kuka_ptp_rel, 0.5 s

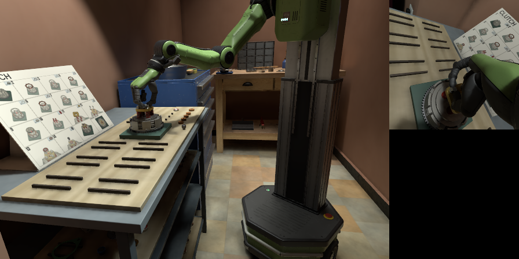R joints 45 4 59 -67 5, 718 -204 932, 0 0 -100, 99 -12 0, 0, tips 10 36 107, 26 52 108, 7 44 70, -10 42 62. Torso joints 761. Base. Camera 1144 554 1121, -62 -72 -31, -75 66 -5

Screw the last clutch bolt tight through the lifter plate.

PTP_REL {A1 -0.02, A2 -0.03, A3 0.08, A4 -0.05, A5 -0.01}
SET_thumb({thumb_x 1.0, thumb_y 0.7, thumb_z -0.6})
SET_index({index_x -1.7, index_y 1.4, index_z -0.4})
SET_base({forward 0.0, left 0.0, turn_left -0.05})
